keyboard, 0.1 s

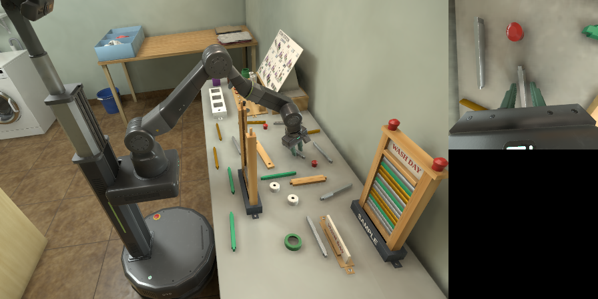R 271 792 953, 22 97 14, -83 26 -50, 28. Base. Camera 814, -6 62 78, 100 9 0

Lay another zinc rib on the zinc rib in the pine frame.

-
